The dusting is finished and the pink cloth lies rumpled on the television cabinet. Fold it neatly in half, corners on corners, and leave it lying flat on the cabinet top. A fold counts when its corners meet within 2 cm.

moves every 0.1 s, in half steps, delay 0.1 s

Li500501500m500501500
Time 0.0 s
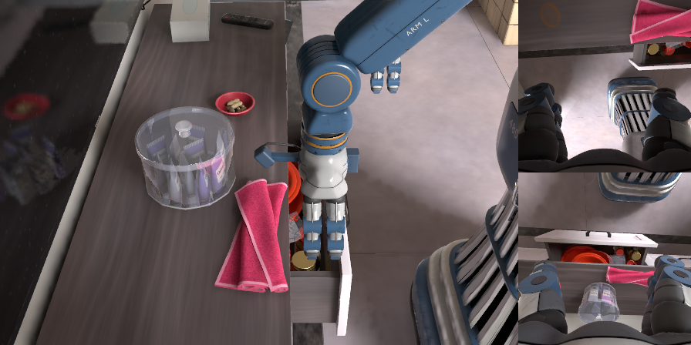C541 R554657511500600500497500400115t500428616i515570617m485570617e595541534 L517651403500600500503500600115t500572616i515429617m485429617e579551408

R496502499t500505500i500494500m500494500 L499502502500506500500t500495500i500506500m500506500
R491504497499500502500t500511500i500488500m500488500 L500506506498516499500t500488500i500512500m500512500
R477510492496500505500t500511500i500489500m500489500 L497514514496532501500t500488500i500511500m500511500
R462518487494498506500t500510499i500490499m500490499 L496520524494550500500t500489499i500511499m500511499
R454522487493498508500t500510499i500490499m500490499 L496524530494562500500t500490499i500511499m500511499
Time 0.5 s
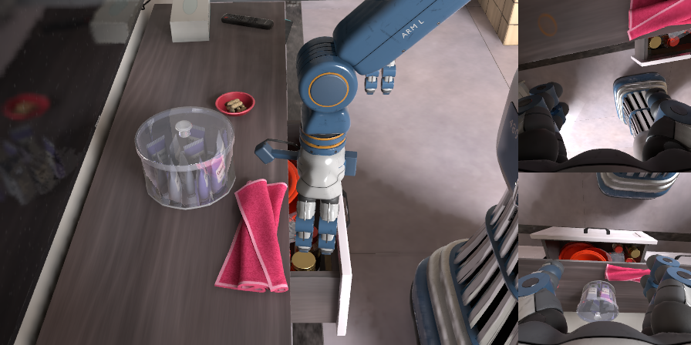C541 R552658510498600499498499400101t500437617i515561618m485561618e593542534 L516653405500600498516502599101t500563617i515439618m485439618e578552408

R452524486493498508500t500511500i500489500m500489500 L494526530494566500500t500489500i500511500m500511500
R453522484493500508500t500511500i500488500m500488500 L496528530492566499500t500488500i500512500m500512500
R453522484495500509500t500512500i500488500m500488500 L496526530492564499500t500488500i500512500m500512500
R454522487495498509500t500511500i500488500m500488500 L496526530493564502500t500488500i500512500m500512500
R454522487493498508500t500511500i500489500m500489500 L495526528493564502500t500497500i500502500m500502500
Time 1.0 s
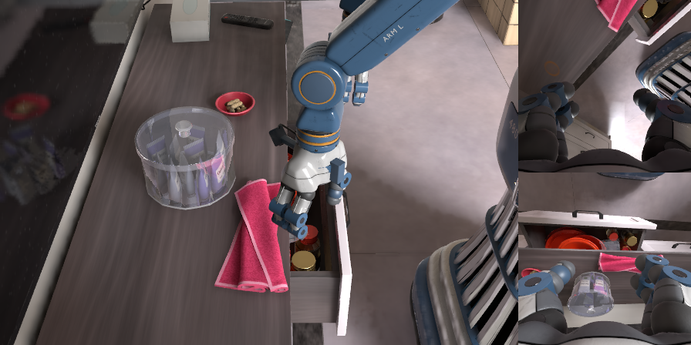C541 R537666505490599492499492400069t500453616i515544618m485544618e586551533 L515661414497600491575508566067t500546616i515456617m485456617e575556412

R454522487493498508500t500504499i500496499m500496499 L497528528493564502500t500491498i500507499m500507499
R452524486493500508500t500515496i500488497m500488497 L496526530496564505500t500497500i500503500m500503500
R453522484492500510500t500502500i500499500m500499500 L497526528496566507500t500495500i500505500m500505500
R454522485492498510500t500510498i500492499m500492499 L497526528496566507500t500489498i500509499m500509499
R454522487493498508500t500497501i500502501m500502501 L496526530496564505500t500498500i500502500m500502500
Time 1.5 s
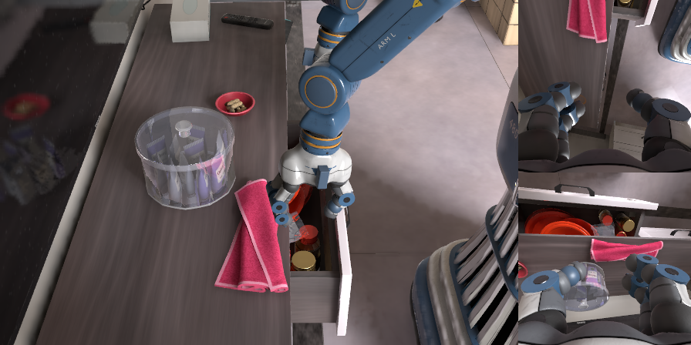C541 R524672501483597485501485401047t500465615i515534616m485534616e579561534 L514669422487599491599514508053t500538616i515463617m485463617e573559414

R452522486493500508500 L495526528496564505500t500492498i500507499m500507499
R453522484493498508500 L496526526497564508500t500504501i500498501m500498501
R454522485493498508500t500498501 L498524525497564508500
R454522487492500510500 L497520520500564506500
R454522487490498511500 L496514518502564507500i500498500m500498500
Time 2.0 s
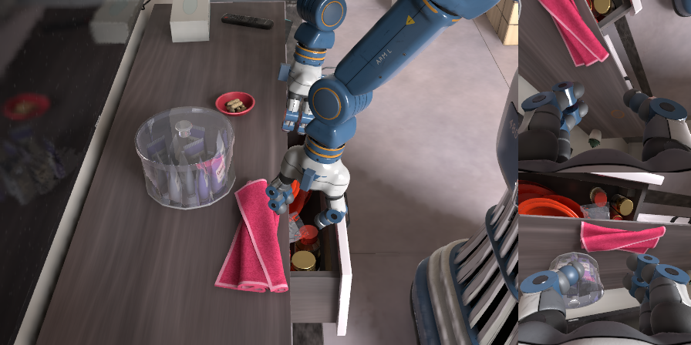C541 R510679497476595478504479402050t500463616i515535617m485535617e574573534 L513676430477597500583519448047t500536616i515466618m485466618e571563412

R454522485487498513500 L497512514504564508500t500501500
R454524485487498515500 L497512514504566508500
R458530488489498515500 L498514512502566507500
R463536492490498511500 L497516509503564505500
R468542494494500506500 L494524511503558505500
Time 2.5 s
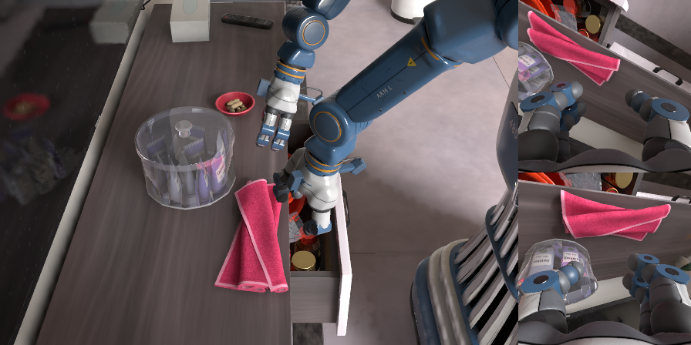C541 R498687494466588468509469405050t500463616i515535617m485535617e571588536 L512680434477596517536525410050t500537616i515464617m485464617e570571399

R476548496 L492536512503550505500
R484546499 L486550510503532503500
R487542502 L481564506501512503500
R489532501 L484558503
R496520501 L489538501
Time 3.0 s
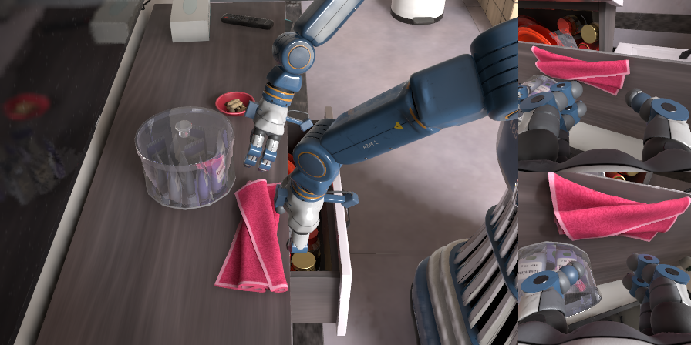C541 R492699493464587466510468406050t500463616i515535617m485535617e570605534 L508693436480595526506527404050t500537616i515464617m485464617e568589391

R497508501 L494518498500500500500
R500502500
hold
hold
hold
R500502500 L500504500
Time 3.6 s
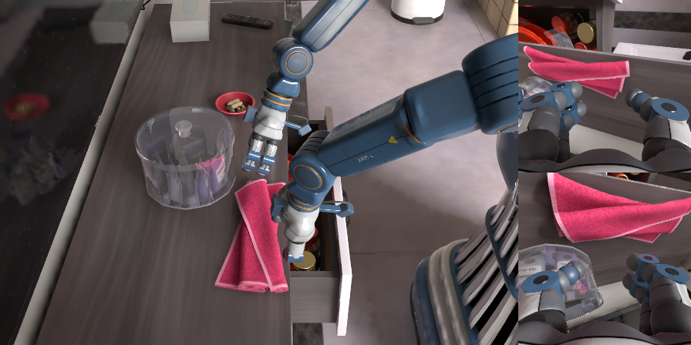C541 R491701493464587466510468406050t500463616i515535617m485535617e570608533 L507697436480595526506527404050t500537616i515464617m485464617e567595392

R494520500 L496522501
R489540501 L489540501
R487552500 L487548502
R489546501 L487546500
R494526500 L494528500
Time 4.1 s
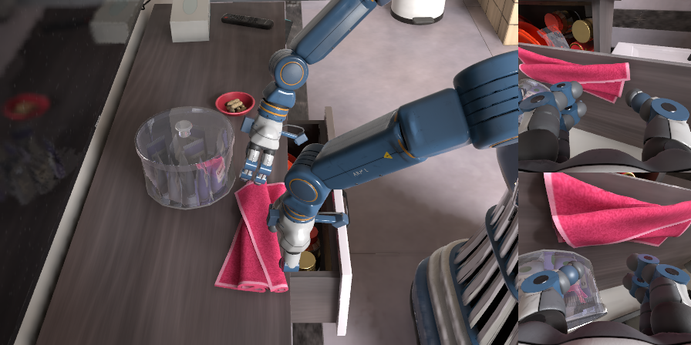C541 R490707493464587466510468406050t500463616i515535617m485535617e570617529 L505703436481595526506527404050t500537616i515464617m485464617e566602394

R498508499
hold
hold
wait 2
R500498500 L500498500
L498496499
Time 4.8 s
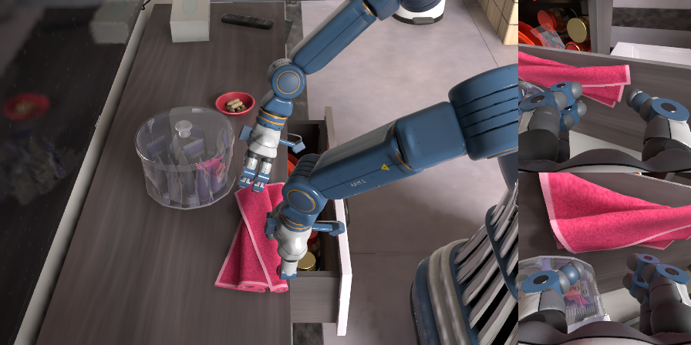C541 R489712493464587466510468406050t500463616i515535617m485535617e571622527 L504709436480595526506527404050t500537616i515464617m485464617e566606395

R500498500
hold
hold
R498504499500500506500 L497506501
R492512497500500513500 L493514502
R489524496499500516500 L486522504
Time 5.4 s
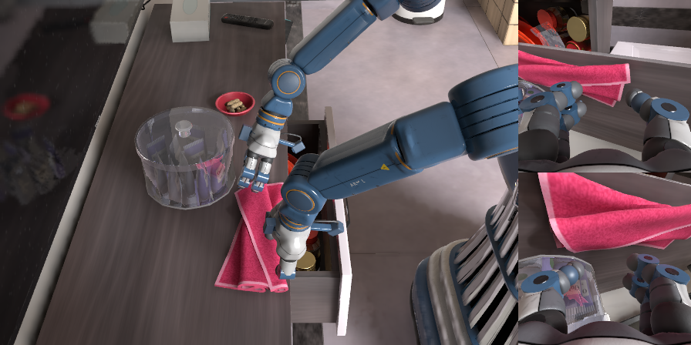C541 R488712493462586466510468406050t500463616i515535617m485535617e571622527 L503709436480595526506527404050t500537616i515464617m485464617e566607396

R485528495499500521500 L481526506
R485532495499498521500 L481528506
R487530496499500516500 L482528504
R491528497499500510500 L489528503
R494526498 L495524503
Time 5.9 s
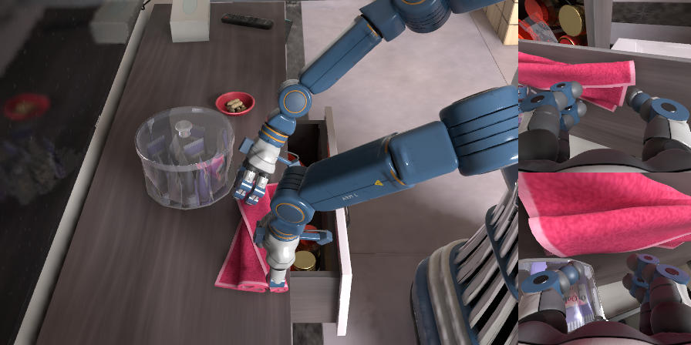C541 R484720492449579466516469406050t500463616i515535617m485535617e574633524 L499716438481595526506527404050t500537616i515464617m485464617e567618401

R500520500 L497518501
R500512500 L500512500
hold
R503502499
hold
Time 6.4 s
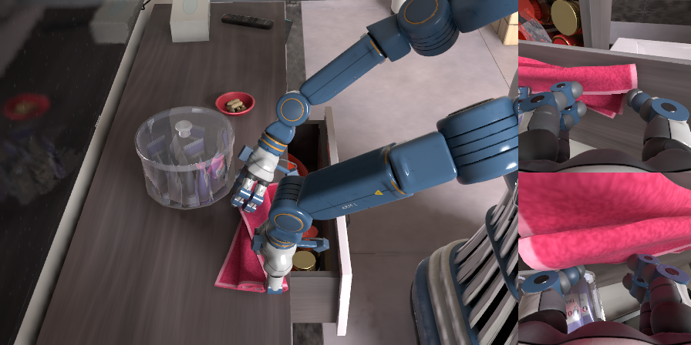C541 R483725492447577465517470406049t500464616i515536617m485535617e577640517 L498720438481595526506527404050t500537616i515464617m485464617e568623404

Rt500498500
Rt500502500i500498500m500498500 Lt500498500i500503500m500503500
R503502492t500505500i500495500m500495500 L498500506t500495500i500505500m500505500
R502504488 L498502512i500505500m500505500
R501504485t500504500i500495500m500495500 L499502515t500495500i500505500m500505500
R503502484t500504500i500495500m500495500 L498500512t500495500i500505500m500505500
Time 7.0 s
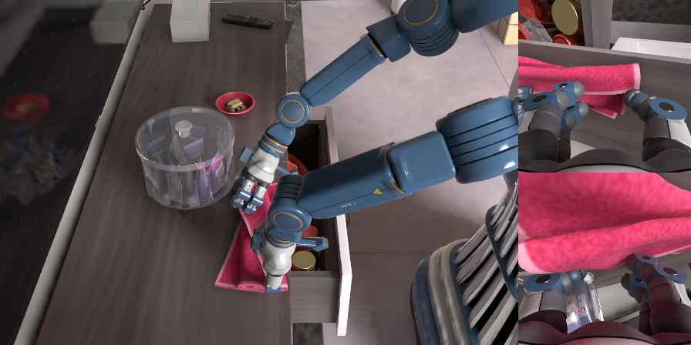C541 R483725491447577466517470406043t500468616i515533617m485532617e576640517 L498721439481595526506527404044t500534616i515468617m485468617e568624405

R504502489t500504500i500496500 L499500508t500495500i500505500m500505500
R501504496i500496500m500495500 Lt500495500i500505500m500505500
Rt500504500i500496500m500495500 L500502500t500495500i500505500m500505500
Rt500503501i500495500m500495500 Lt500495500i500505500m500505500
R503504499t500503501m500495500 Lt500495500i500505500m500505500
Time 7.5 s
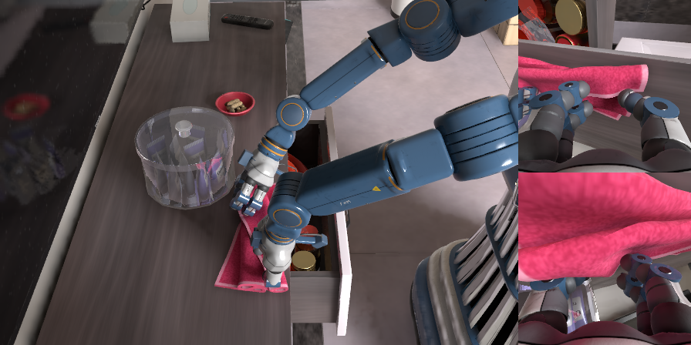C541 R483725489447577465517470406033t500473615i515528617m485527617e577641514 L497721441480595526506527404032t500528616i515473618m485473618e568625407

Rt500504501i501495500m500495500 L500500500t500495500i500506500m500506500
Rt500504500i501495500m500495500 L500502500t500495500i500506500m500506500
R503504499t500505500i501494500m500495500 Lt500495500i500506500m500506500
R503504499t500505500i501493499m500495500 Lt500495500i500506499m500506499
Rt500505500i501498499m500495500 Lt500495500i500506499m500506499
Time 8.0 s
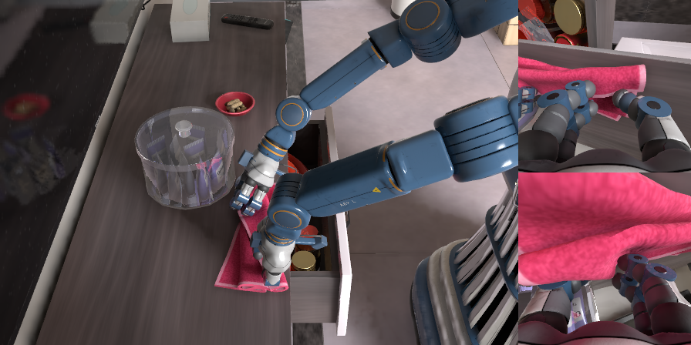C541 R484726489447577465517469406021t500479616i514525618m485520618e577641513 L497722441480595526506527404017t500521616i515481618m485481618e568625407

R503502499t500505500m500495500 Lt500495500i500507501m500507501
R502500501t500505500m500494501 L500496500t500495500i500506503m500506503
R500498500t500505500m500493502 Lt500495500i500507502m500507502
R500496500t500505500m500492501 L501494498t500495500i500507499m500507499
R502496501t500505500m500492500 Lt500495500i500507498m500507498
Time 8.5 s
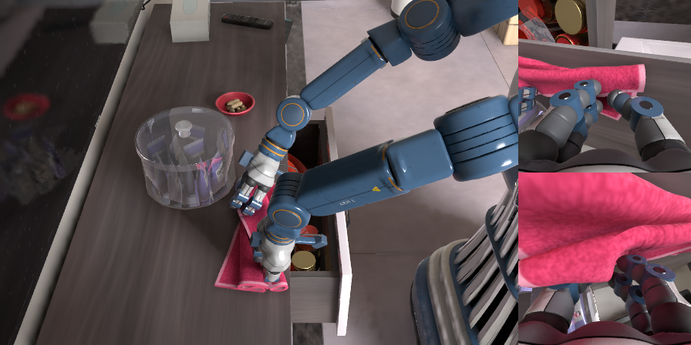C541 R484726489447577465517469406011t500485616i513524618m485514619e577641515 L497721441480595526506527404005t500514616i515487621m485487621e568625407

R502494501t500505500 L500494500t500494500i500505498m500505498
R500494500t500506500 L500494500t500494500
R500496500t500506500 L500494500t500494500
R500496500t500506499m500496498 Li500502499m500502499
Lt500499498i500499500m500499500
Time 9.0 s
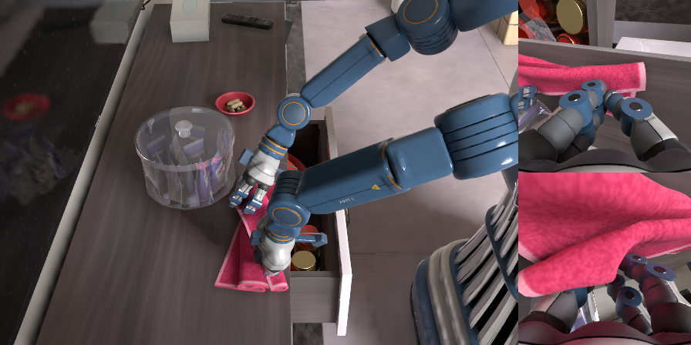C541 R484725489447578465517469406003t500491617i514524618m484510621e576639517 L497720441481595526506527404000t500507617i515493619m485493619e567623406

Rm501498499 Li500501500m500501500
Rt500506497i501497499m501496498
Rt500507495i501495498m501494497 Lt500499498
L500498500t500502500i500499501m500499501
Rt500506496 L501496498t500513502i500488503m500488503
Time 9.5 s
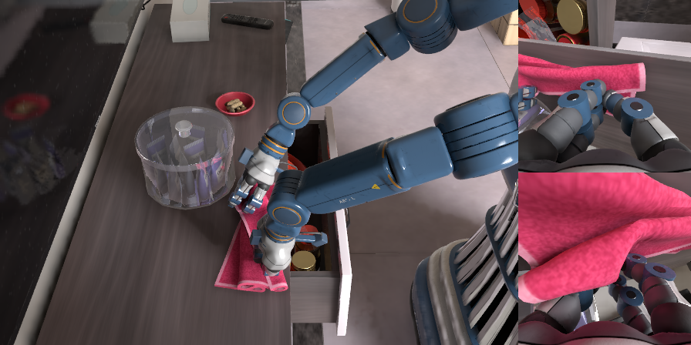C541 R484724489447578465517469406000t500494617i515522617m484511621e576639518 L497720441481595526506527404000t500507616i515493619m485493619e567623406

L501494498t500525501i500479500m500479500
L501494496t500525501i500474498m500474498
L501492496t500521499i500478496m500478496
L501492496
L499492496
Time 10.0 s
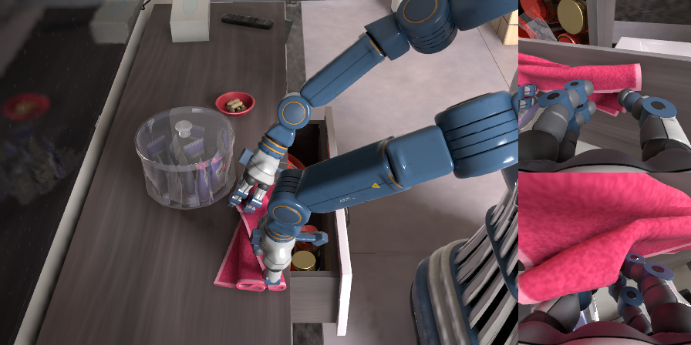C541 R484724489447578465517469406000t500495616i515520616m483511621e576639518 L497719440481595526506527404034t500530617i515474619m485474619e567622405

L500492494i500495499m500495499
L502494494
L502498494
L503500492
L500498494
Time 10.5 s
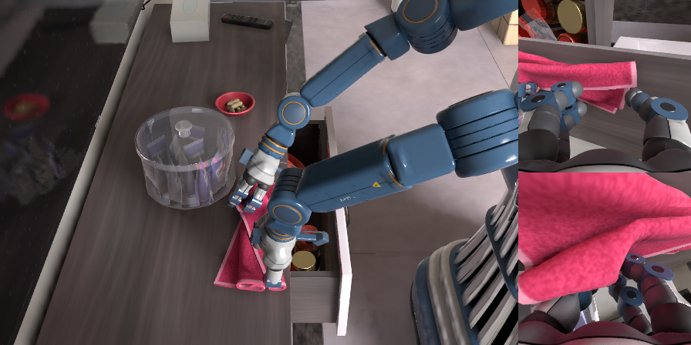C541 R484724489447577465517469406000t500495616i515520616m483511621e576639518 L498717439481595526506527404049t500537616i515465618m485465618e567620403

L499500496
L501504498
L502508501
L500512500
L500516500
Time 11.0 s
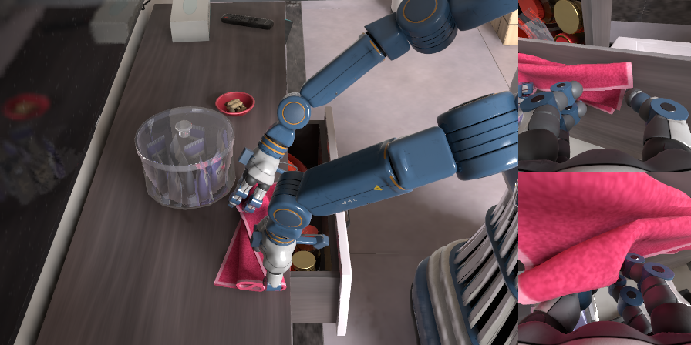C541 R484724489447578465517469406000t500495616i515520616m483511621e576639518 L498718438480595526506527404050t500537616i515464617m485464617e567621403

L502516501
L502512501
L500508500
hold
hold
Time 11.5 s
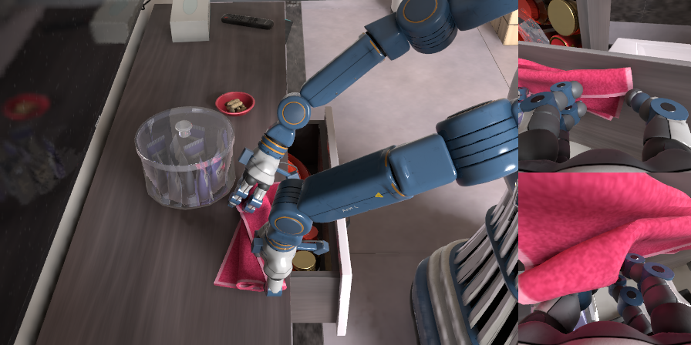C541 R484724489447578465517469406000t500495616i515520616m483511621e576639518 L498722438481595526506527404050t500537616i515464617m485464617e568625405

hold
L500500506t500495500i500505500m500505500
L498502512
L497502514t500495500i500505500m500505500
L500500513t500495500i500505500m500505500
L499500508t500495500i500505500m500505500
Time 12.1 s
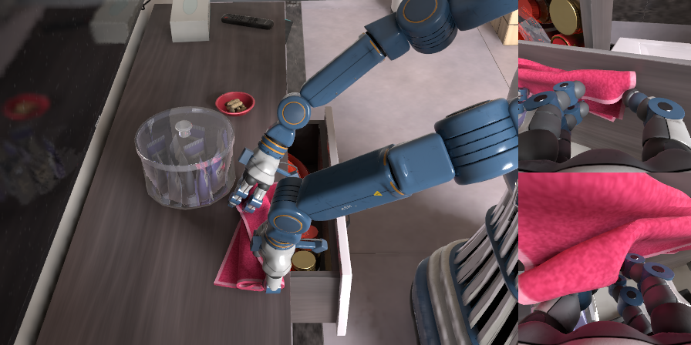C541 R484724489447578465517469406000t500495616i515520616m483511621e576639518 L497722439480595526506527404043t500533616i515468618m485468618e568626407

Lt500495500i500505500m500505500
Lt500495500i500505500m500505500
L502500501t500495500i500505500m500505500
L500502500t500495500i500506500m500506500
Lt500494500i500506500m500506500
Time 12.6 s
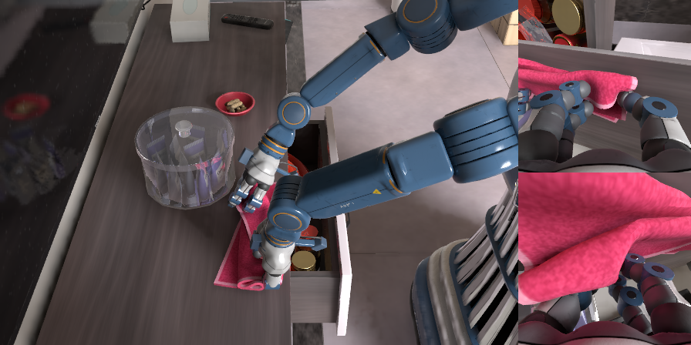C541 R484724489447578465517469406000t500495616i515520616m483511621e576639518 L497723441481595526506527404029t500526616i515474618m485474618e568626408

L502502501t500494500i500506500m500506500
Lt500494500i500506500m500506500
Lt500494500i500506500m500506500
Lt500494499i500506499m500506499
L500498500t500494500i500508502m500508502
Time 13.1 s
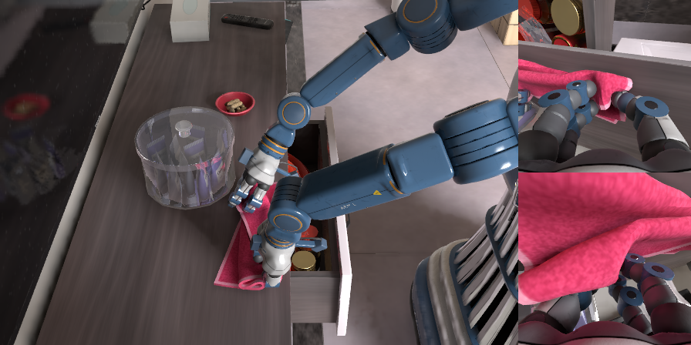C541 R484724489447578465517469406000t500495616i515520616m483511621e576639518 L497723441480595526506527404015t500519616i515482618m485482618e568627408

L500496500t500494500i500508502m500508502
L500494500t500495500i500509501m500508501
L500494500t500494500i500508498m500508498
L500494500t500494499i500507497m500507497
L501494498t500493499
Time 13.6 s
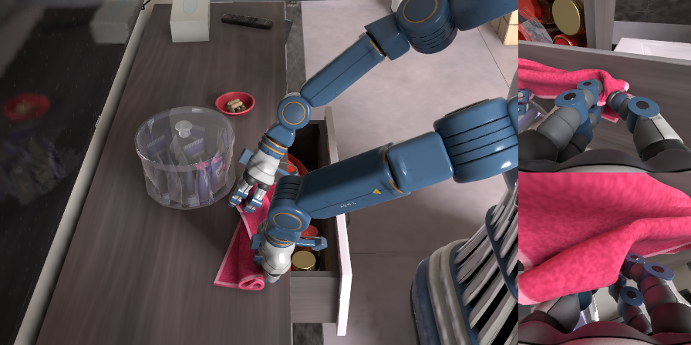C541 R484724489447578465517469406000t500495616i515520616m483511621e576639518 L497723441481595526506527404000t500512617i516489621m485490621e568626408

L501494498
L500494500t500498498i499501499
Lt500499498
Li499502499
Lt500495498i499503499m501499501
